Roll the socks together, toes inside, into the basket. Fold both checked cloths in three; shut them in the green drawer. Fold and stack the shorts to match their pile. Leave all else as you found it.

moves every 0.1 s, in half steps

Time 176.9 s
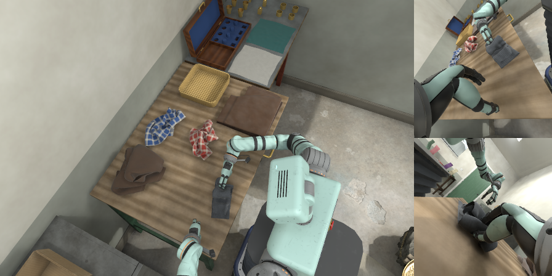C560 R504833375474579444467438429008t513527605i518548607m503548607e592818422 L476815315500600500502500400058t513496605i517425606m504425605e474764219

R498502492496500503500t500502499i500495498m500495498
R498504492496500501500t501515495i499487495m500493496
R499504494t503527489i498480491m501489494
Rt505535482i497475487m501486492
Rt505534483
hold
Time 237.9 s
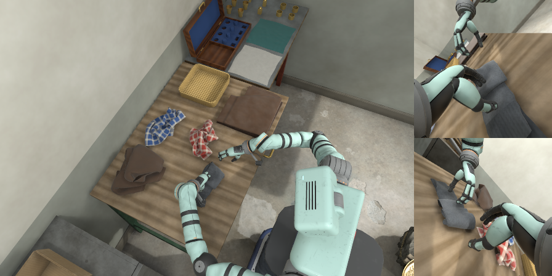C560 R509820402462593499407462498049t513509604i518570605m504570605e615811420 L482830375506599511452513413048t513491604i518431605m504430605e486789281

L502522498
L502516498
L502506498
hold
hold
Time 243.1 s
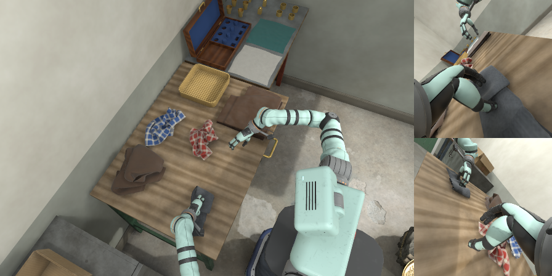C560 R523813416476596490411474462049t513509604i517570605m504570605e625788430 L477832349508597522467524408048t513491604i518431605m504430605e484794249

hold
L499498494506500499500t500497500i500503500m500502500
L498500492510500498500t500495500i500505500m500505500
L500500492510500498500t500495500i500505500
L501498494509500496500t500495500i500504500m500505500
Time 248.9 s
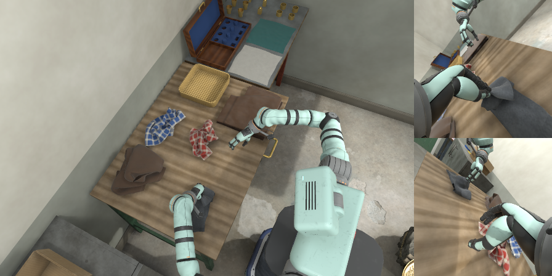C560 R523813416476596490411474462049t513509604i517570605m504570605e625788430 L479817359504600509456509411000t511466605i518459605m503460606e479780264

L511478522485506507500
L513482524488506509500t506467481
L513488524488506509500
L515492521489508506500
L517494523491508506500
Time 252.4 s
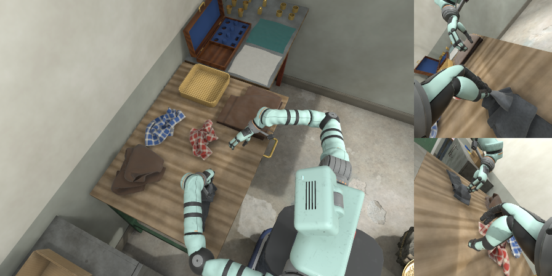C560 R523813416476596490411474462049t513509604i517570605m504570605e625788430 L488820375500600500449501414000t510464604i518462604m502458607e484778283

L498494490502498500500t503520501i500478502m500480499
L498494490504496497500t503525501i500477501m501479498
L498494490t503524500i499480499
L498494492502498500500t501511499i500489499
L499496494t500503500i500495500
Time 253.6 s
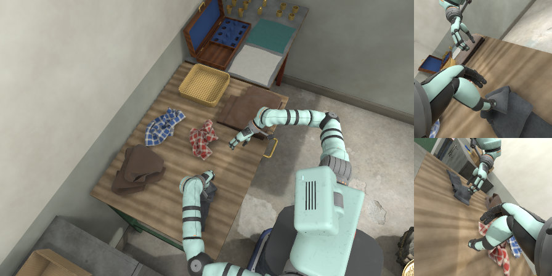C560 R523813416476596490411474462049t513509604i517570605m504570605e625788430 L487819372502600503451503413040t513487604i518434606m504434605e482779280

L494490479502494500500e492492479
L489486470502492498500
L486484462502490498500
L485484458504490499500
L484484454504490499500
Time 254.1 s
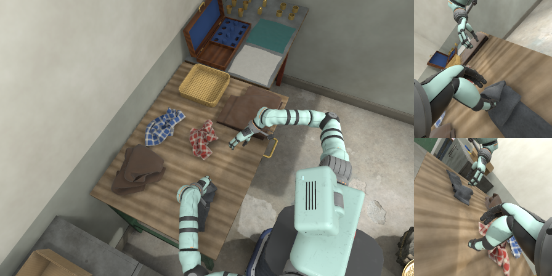C560 R523813416476596490411474462049t513509604i517570605m504570605e625788430 L484815363502600506459506409040t513487604i518434606m504434605e479777270

L484486452504488497500
L484490454504488497500
L484494454502490498500
L484496454500492498500
L484498454498494500500
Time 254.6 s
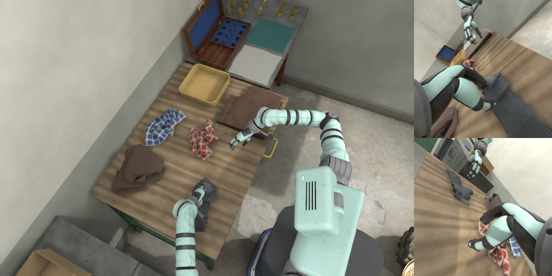C560 R523813416476596490411474462049t513509604i517570605m504570605e625788430 L479814351503600508469508405040t513487604i518434606m504434605e478776255

L486498454498494500500
L488498451498494500500
L488502451498494500500
L488504453
L488504453498496500500
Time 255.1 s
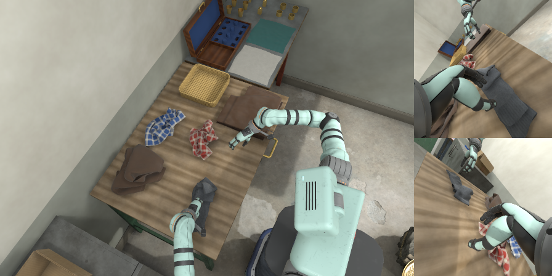C560 R523813416476596490411474462049t513509604i517570605m504570605e625788430 L476815339502600507473507404040t513487604i518434606m504434605e479776243

L488504453498494500500
L488508453498494498500
L491510455498494498500
L493510458498496500500
L495508466
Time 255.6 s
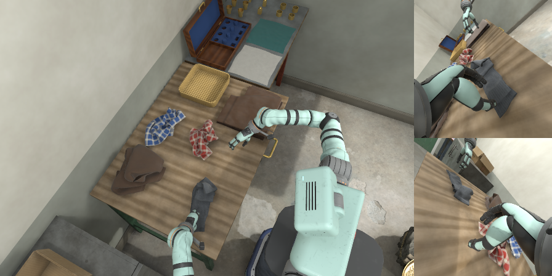C560 R523813416476596490411474462049t513509604i517570605m504570605e625788430 L472818326501600505478505403040t513487604i518434606m504434605e482775232

L495504477500498500500
L497502486
hold
hold
hold
L503500504
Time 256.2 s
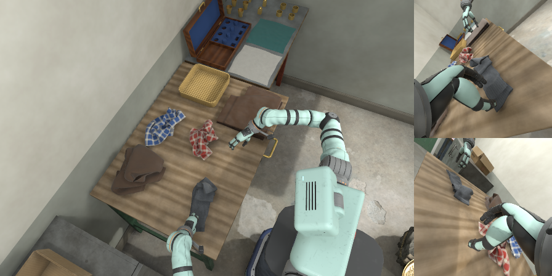C560 R523813416476596490411474462049t513509604i517570605m504570605e625788430 L472819324502600505479505402040t513487604i518434606m504434605e483775229

L504506507498498500500
L504510511
L505512513500498500500
L503516516500498500500
L503518514498498502500
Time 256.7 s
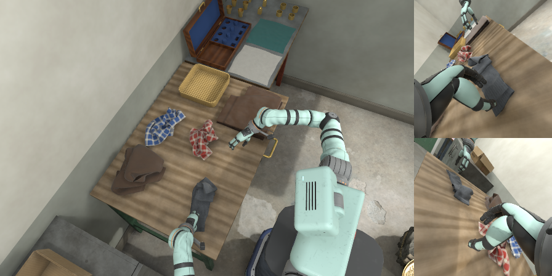C560 R523813416476596490411474462049t513509604i517570605m504570605e625788430 L472823328502600504481504402040t513487604i518434606m504434605e482778233

L504520511498496502500
L504520511
L504520507
L503522505
L503522504
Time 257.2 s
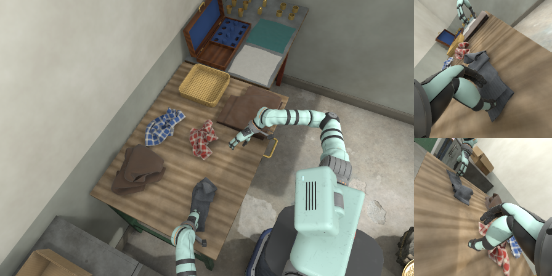C560 R523813416476596490411474462049t513509604i517570605m504570605e625788430 L473829331501600503482503402040t513487604i518434606m504434605e482781236

L502520502
L502514500
L502510500
hold
hold
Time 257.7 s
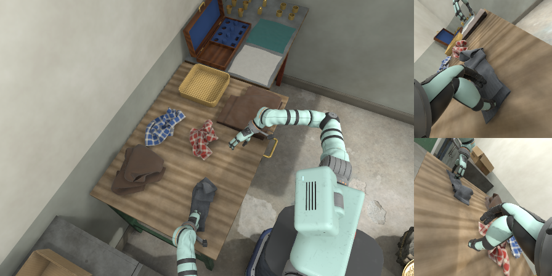C560 R523813416476596490411474462049t513509604i517570605m504570605e625788430 L473834331501600503482503402040t513487604i518434606m504434605e482784237

hold
L502498498
L502500498
L502500498
L502500498
hold
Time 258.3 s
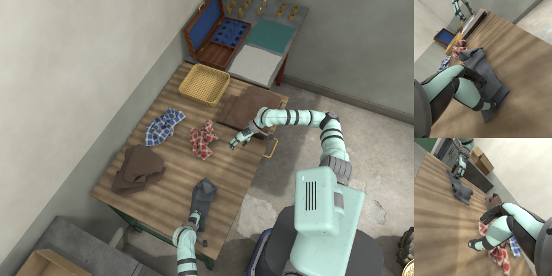C560 R523813416476596490411474462049t513509604i517570605m504570605e625788430 L473834331501600503482503402040t513487604i518434606m504434605e483784236

hold
L502498500t500497500i500503500m499502500
Lt500495500i500506500m499504500
Lm500504500
Lt500496500i500506500m500504501
Lt500496500i500506500m500504501
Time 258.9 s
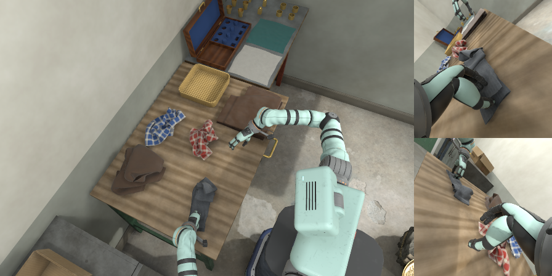C560 R523813416476596490411474462049t513509604i517570605m504570605e625788430 L473834332501600503482504402030t513482604i518440606m503439605e483784237

L500500498t500496500i500506500m500505500
L500502498t500496500i500507500m500506500
Lt500496500i500507500m500506500
Lt500496500i500507499m500505500
L502502498t500496500i500508499m500505500
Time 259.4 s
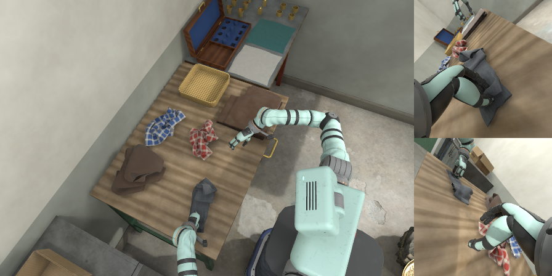C560 R523813416476596490411474462049t513509604i517570605m504570605e625788430 L473835332501600504482504402016t513477605i518449606m503447605e483785237

Lt500495500i500507500m500505500
L501502496t500495500i500506500m500505500
Lt500495500i500507499m500505500
Lt500494500i500508498m500505500
Lt500493500i500507498m500505500
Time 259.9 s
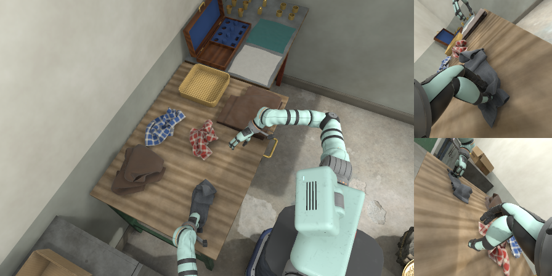C560 R523813416476596490411474462049t513509604i517570605m504570605e625788430 L473834332501600504482504402006t513473606i518456606m503454606e483785237

Lt500492499i500505499m500505500
Lt500497499i499501500m500506500
Lt500488496i499507497m500503498
Lt502474491i498515494m501507496
Lt504464483i497522489m501510494
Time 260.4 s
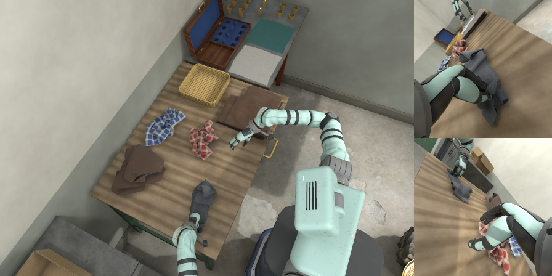C560 R523813416476596490411474462049t513509604i517570605m504570605e625788430 L473835331501600504482504402001t512471605i517457606m504457605e483785237

Lt505462480i497524487m501511494
hold
hold
L502502498
Li497524487
Lt505462480
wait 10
L502498500
L502494502
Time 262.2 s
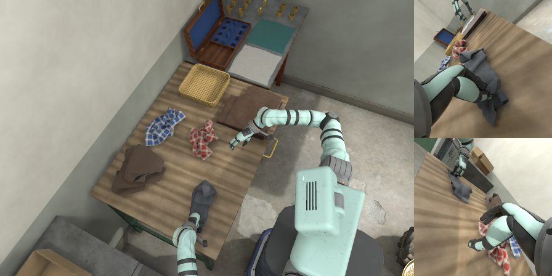C560 R523813416476596490411474462049t513509604i517570605m504570605e625788430 L473834332501600503482503402000t513471606i518457606m502459604e482784237

L501486504498500500500
L501478506498502500500
L503474505498502500500
L503474505498502500500
L501474506498502500500
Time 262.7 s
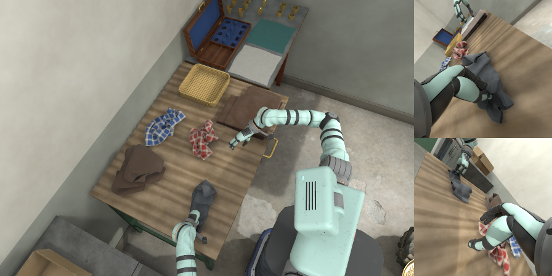C560 R523813416476596490411474462049t513509604i517570605m504570605e625788430 L473830333500600501481501402000t513471606i518457606m502459604e481781239

L501476506
L503482504498502500500
L502486502
hold
hold
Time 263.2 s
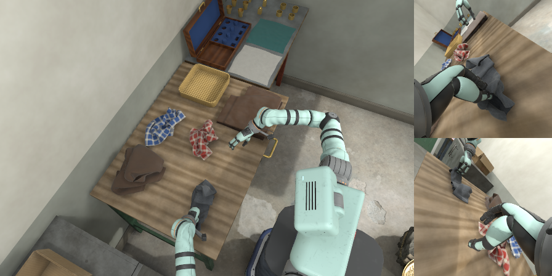C560 R523813416476596490411474462049t513509604i517570605m504570605e625788430 L473826334500600500480500402000t513471606i518457606m502459604e480779240

hold
hold
hold
L502496500
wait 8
L504490507
L508482521502502500500
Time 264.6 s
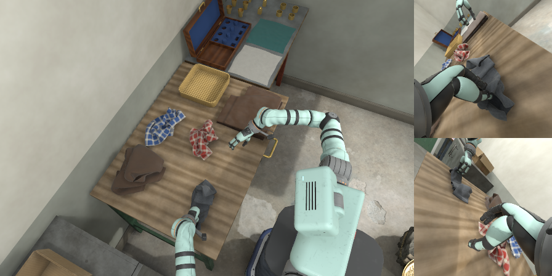C560 R523813416476596490411474462049t513509604i517570605m504570605e625788430 L474825335500600500480500402000t513471606i518457606m502459604e480779241

L511472532504504499500
L512464538506506499500
L515458544506506499500
L518456545506506499500
L517452541508506498500
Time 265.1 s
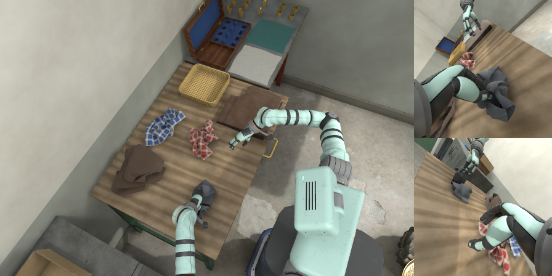C560 R523813416476596490411474462049t513509604i517570605m504570605e625788430 L477816347502600504475505403000t513470606i518457606m502459604e478776251

L518450539508506498500
L518448535508506498500
L519446531510506498500
L519444531509506496500
L517442531511506496500
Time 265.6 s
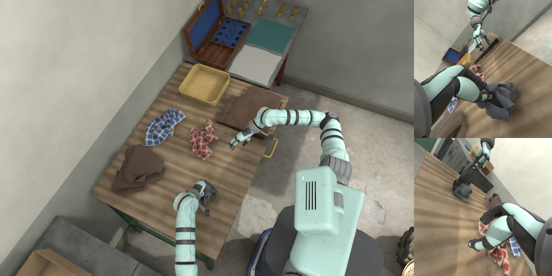C560 R523813416476596490411474462049t513509604i517570605m504570605e625788430 L482802358504599512469513406000t513470606i518457606m502459604e477772260

L518440529511504496500
L516438527512504498500
L515436523512506498500
L514436518509506496500
L509436512509504496500
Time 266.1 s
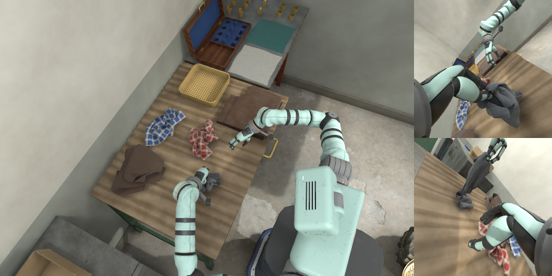C560 R523813416476596490411474462049t513509604i517570605m504570605e625788430 L486785366509597521465523409000t513470606i518457606m502459604e477766266

L508438509509502496500
L508434507510502498500
L508434507508500498500
L507434505507500496500i497525486
L507434503505500497500
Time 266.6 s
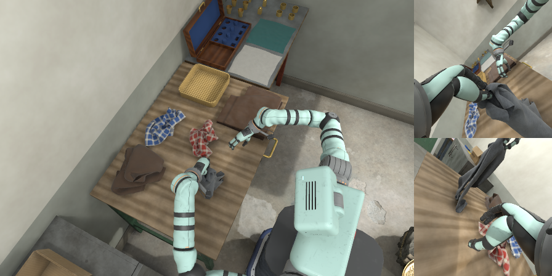C560 R523813416476596490411474462049t513509604i518570605m504570605e625788430 L488767369512595528465531412000t513470606i518457606m502459604e478759269

L507434503506500499500
L506432501508500498500
L508432500507500496500
L508432500507500496500
L506430499508500498500m503510495
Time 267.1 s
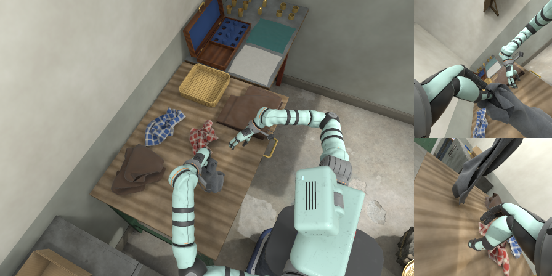C560 R523813416476596490411474462049t513509604i517570605m504570605e625788430 L489749371514593534466537414000t513470605i518457606m502459604e479751272

L505430497506500499500
L507432496506500499500
L507438496505500497500e509466504
L505452495505500497500e507472503
L503464495e506484507
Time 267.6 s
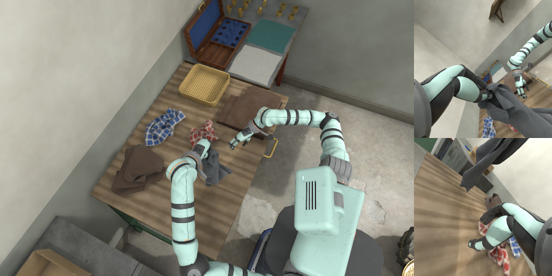C560 R523813416476596490411474462049t513509604i517570605m504570605e625788430 L491733371516591538466542416000t513470606i518457606m502459605e481741274

L501478496e504494507
hold
hold
hold
hold
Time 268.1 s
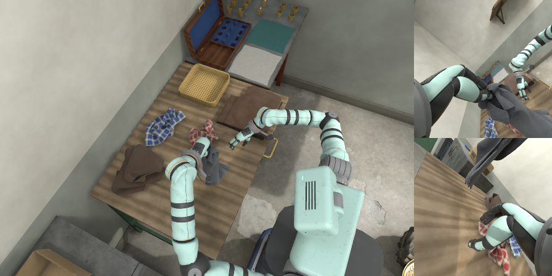C560 R523813416476596490411474462049t513509604i517570605m504570605e625788430 L491730371516591539466542416000t513470606i518457606m502459605e481740275

hold
L501498496
L501498494
hold
hold
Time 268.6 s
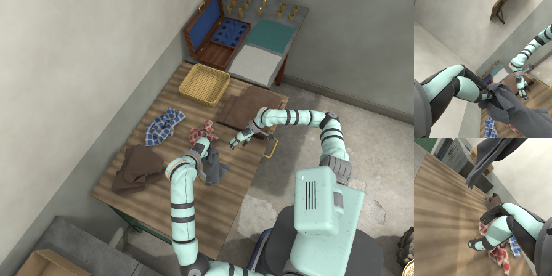C560 R523813416476596490411474462049t513509604i517570605m504570605e625788430 L491730370516591539466542416000t513470606i518457606m502459605e481740274

hold
R503494495497498505500
R503492495496496509500
R505490495493496514500
R505486495492494518500
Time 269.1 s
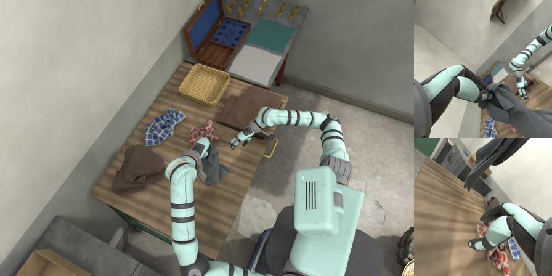C560 R523812416470594486414467461049t513509604i517570605m504570605e627791429 L491730370516591539466542416000t513470605i518457606m502459605e481740274

R505486495490492522500
R505486493488492523500
R507484492488494523500
R507484492488494523500
R505486493488492523500
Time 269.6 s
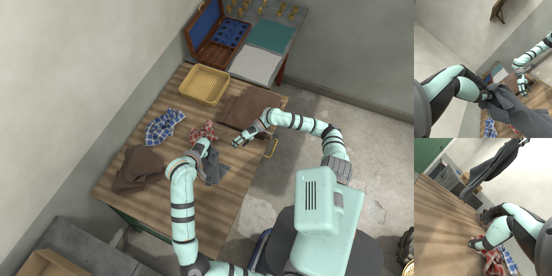C560 R524808414452583473426445461049t513509604i517570605m504570605e630803422 L491730370516591539466542416000t513470605i518457606m502459605e481740274

R505488493490492521500
R503488493493494516500
R501490494494496511500
R501494496497498507500
R502496498
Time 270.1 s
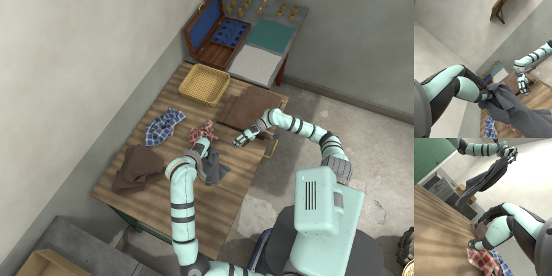C560 R524805413443574465437433461049t513509604i517570605m504570605e629810418 L491730370516591539466542416000t513470605i518457606m502459605e481740274

hold
hold
hold
hold
hold
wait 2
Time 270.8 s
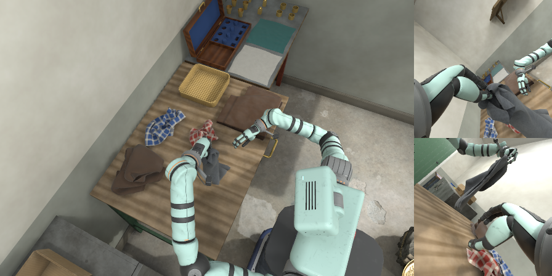C560 R524805413443574465437433461049t513509604i517570605m504570605e629810418 L491730370516591539466542416000t513470605i518457606m502459605e481740274

hold
hold
hold
hold
hold
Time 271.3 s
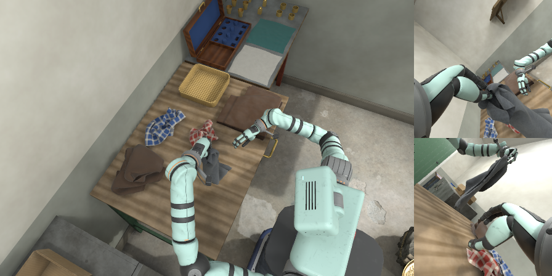C560 R524805413443574465437433461049t513509604i517570605m504570605e629810418 L491730370516591539466542416000t513470605i518457606m502459605e481740274

hold
hold
hold
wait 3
B501500500
B503499500
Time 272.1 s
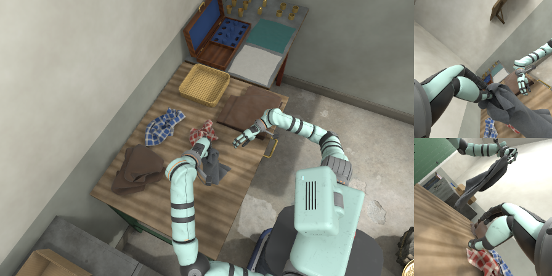C560 R524805413443574465437433461049t513509604i517570605m504570605e629810418 L491730370516591539466542416000t513470605i518457606m502459605e481740274

B504499500
B505499500
B506499500
B507498500
B508498500
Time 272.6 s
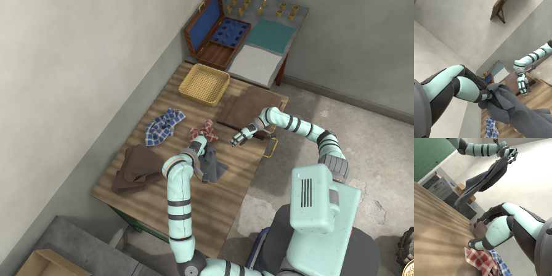C560 R521805415443574465437433461049t513509604i517570605m504570605e626810420 L488730372516591539466542416000t513470605i518457606m502459605e479740276

B508498500
B509498500
B510498501
B510498501
B510498500
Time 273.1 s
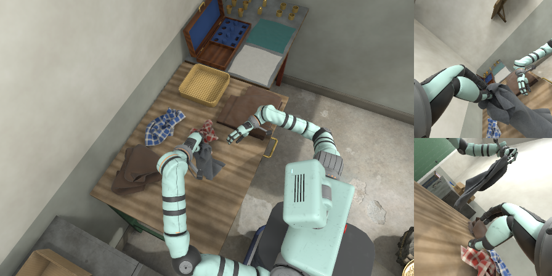C560 R517806419443574465437433461049t513509604i517570605m504570605e622810423 L483730376516591539466542416000t513470605i518457606m502459605e475740279

B510497500
B509497500
B509498500
B509498500
B509498500
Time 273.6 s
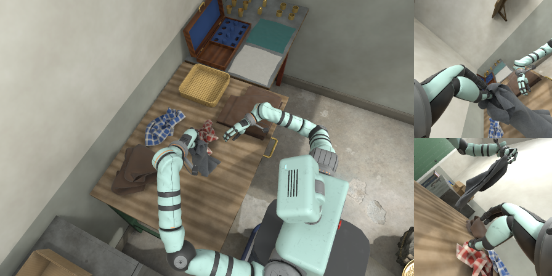C560 R513805422443574465437433461049t513509604i517570605m504570605e618810427 L480730379516591539466542416000t513470605i518457606m502459605e470740283

B508498500
B507499501
L504496497 B506499501
B505499500
B504499500
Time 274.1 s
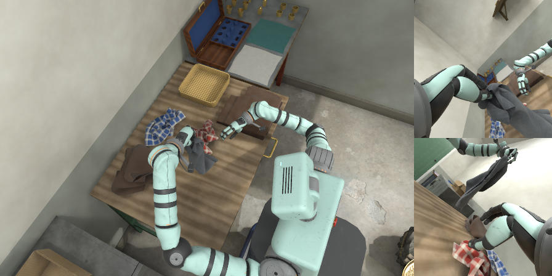C560 R510805424443574465437433461049t513509604i517570605m504570605e615810429 L477730381516591539466542416000t513470605i518457606m502459605e467740285

hold
B501500500
hold
hold
hold
